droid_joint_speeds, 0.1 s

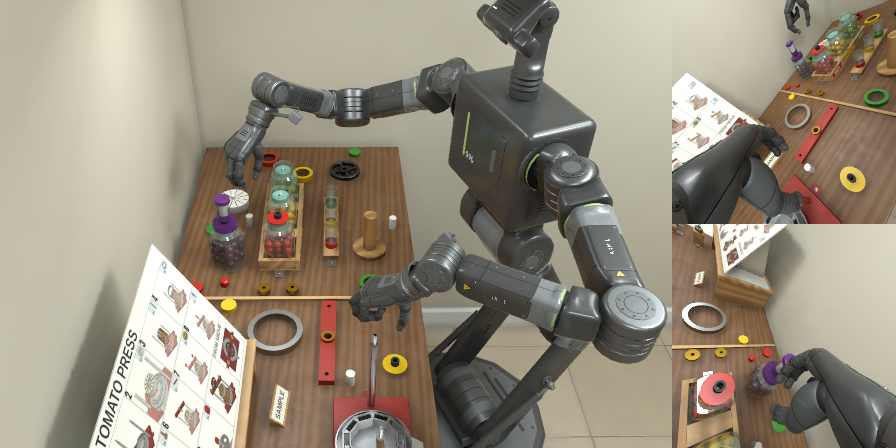R joints 45 46 -23 98 61 -84 -1, 521 -298 218, -1 0 -100, 90 44 -1, 28, tips 15 26 124, 24 68 125, 6 69 125, -10 40 66, -21 39 59. L joints 75 73 -77 123 84 -54 4, 398 230 206, 0 -1 -100, -70 72 -1, 60, tips 15 -9 124, 24 -85 125, 6 -85 125, -10 -40 66, -21 -39 59. Torso joints 386. Base. Camera 811 1061 1191, -28 -73 -63, -94 35 0

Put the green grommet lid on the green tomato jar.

[0.08, -0.09, -0.02, -0.87, 0.14, 0.31, -0.84, 0.71, 0.000, 0.000, 0.000, 0.000, 0.000, 0.000, 0.000, 0.000, 0.000, 0.000, 0.000, 0.000, 0.000, 0.000, 0.000, 0.00, 0.00, 0.00, 0.00, 0.00, 0.00, 0.00, 0.37, 0.000, 0.000, 0.000, 0.000, 0.000, 0.000, 0.000, 0.000, 0.000, 0.000, 0.000, 0.000, 0.000, 0.000, 0.000, 0.000, 0.000, 0.000, 0.00]
